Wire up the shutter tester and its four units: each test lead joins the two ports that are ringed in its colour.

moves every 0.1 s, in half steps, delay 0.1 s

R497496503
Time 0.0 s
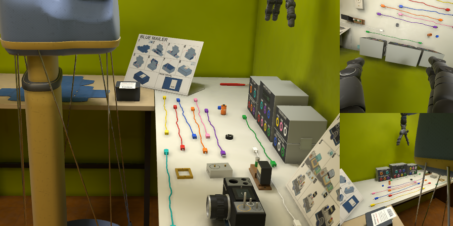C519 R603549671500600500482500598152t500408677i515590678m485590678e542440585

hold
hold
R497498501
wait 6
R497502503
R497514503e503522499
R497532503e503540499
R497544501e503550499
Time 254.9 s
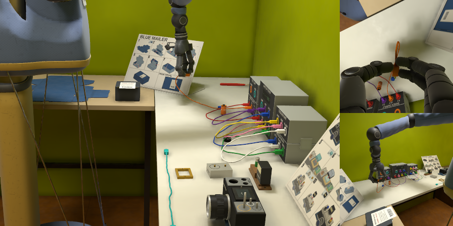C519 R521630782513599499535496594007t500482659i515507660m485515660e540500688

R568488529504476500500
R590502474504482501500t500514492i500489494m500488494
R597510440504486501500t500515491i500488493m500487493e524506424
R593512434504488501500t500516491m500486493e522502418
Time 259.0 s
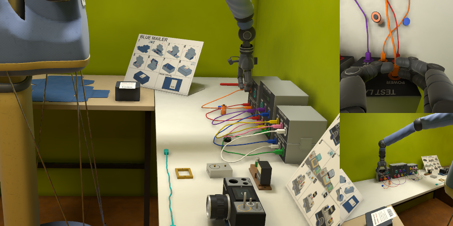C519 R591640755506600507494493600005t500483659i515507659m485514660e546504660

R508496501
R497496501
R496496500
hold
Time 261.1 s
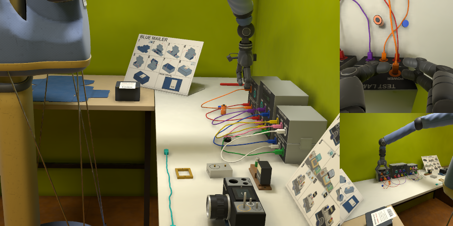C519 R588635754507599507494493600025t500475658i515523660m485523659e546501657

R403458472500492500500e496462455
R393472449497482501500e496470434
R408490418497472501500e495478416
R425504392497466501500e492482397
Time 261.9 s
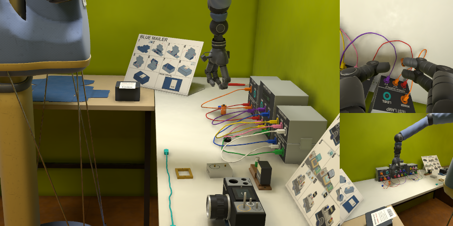C519 R555629723506599509460495592025t500475658i515523660m485523659e542487623

R436510381497460501500e469496390
R436508381498462499500e463502388
R437510382498462499500e457502386
R437508382496462499500
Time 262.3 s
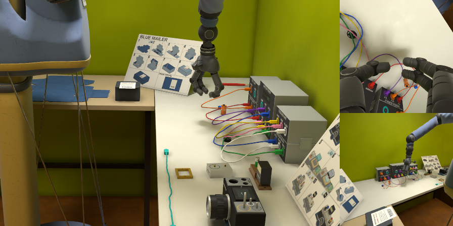C519 R540632694505599510432496573025t500475658i515523660m485523659e535486598

R437510384496462499500
R435510383498460499500e434516379
R436508381498460499500e423516376
R437508384498462499500e413522374
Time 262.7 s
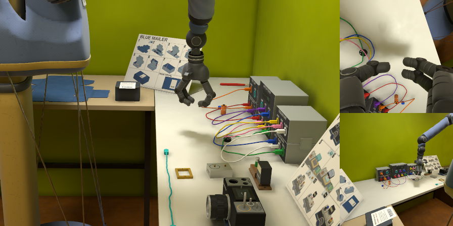C519 R526634667503599510413497549025t500475658i515523660m485523659e522487572

R441508390498464499500e408526381
R445508396498466499500
R449506408498470499500
R455506419498474499500e402536411
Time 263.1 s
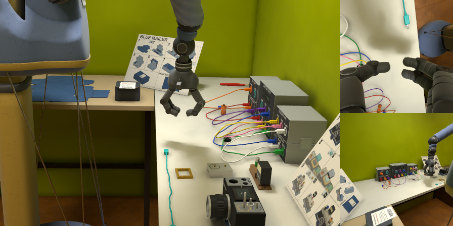C519 R515636646501599511404498527025t500475658i515523660m485523659e501493545

R461504426498476499500
R462508429498474499500
R460516428498472499500e388570425
R465524436498474499500e398570437
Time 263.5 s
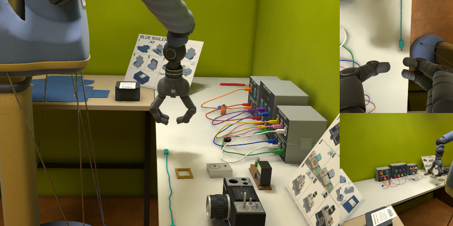C519 R504638627500599512400499504025t500475658i515523660m485523659e479502527

R478530459498480499500e437552464
R491528484498486499500e476530486
R496516499
hold
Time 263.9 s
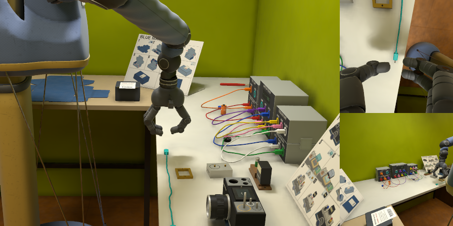C519 R500645619498599512400500490025t500475658i515523660m485523659e465513518

hold
hold
R497512501e498512499
R499530502e504520500
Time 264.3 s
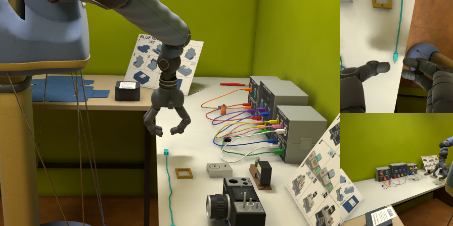C519 R500645619499599512400500490025t500475658i515523660m485523659e465514518

R500548504e515520506
R500562504e525510512
R500562504e520520508
R499552502e510526502
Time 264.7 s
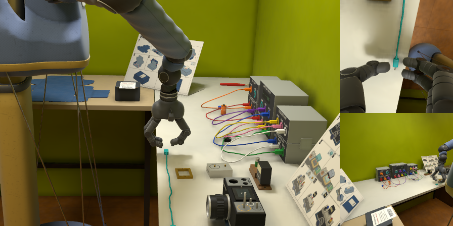C519 R501657619498599511400499490025t500475658i515523660m485523659e471516521

R496538500e499524502
R497522501501500498500e494518498
R497510501e493510497
hold
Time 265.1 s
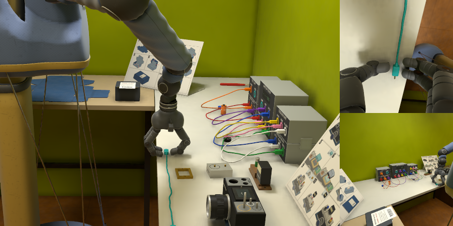C519 R501665619498599511400500490025t500475658i515522658m485523659e474521523

Ri500502503
Rt500500501
R499502502t500504501i500499503m500497501
Ri500497502m500496500
R497500503t500504500m500495500e486510492
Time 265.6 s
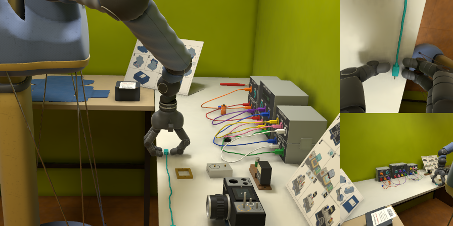C519 R501665619499599511400500490024t500476658i515522658m485523660e474521523

Rt500503500i500497502m500495500
Rt500503500i500497502m500495500
Rt500503500i500497502m500495500
Rt500499500i500497502m500499500
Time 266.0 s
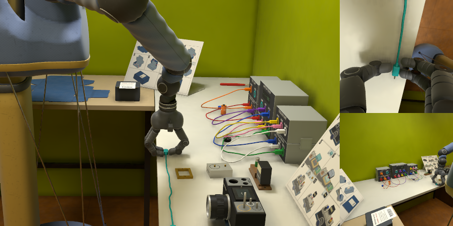C519 R500665619499599511400500490014t500481658i515518658m485517660e473522522

Rt500498500i500497502m500501500
Ri500497502
Ri500497502
Ri500497502
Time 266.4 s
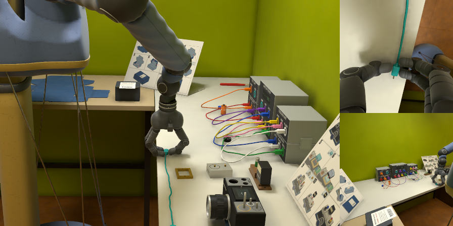C519 R500665619499599511400500490012t500480658i515513659m485516660e473522522

Ri500497502
Ri500497501
Ri500496501
hold
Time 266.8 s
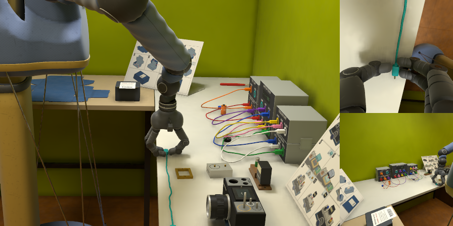C519 R500665619499599511400500490011t500479658i515510659m485517660e473522522

Rt500503499i500500501m500498499
Rt500509496i500496498m500493497
Rt500514493i500492496m500489495
Rt500515492i500490495m500488494
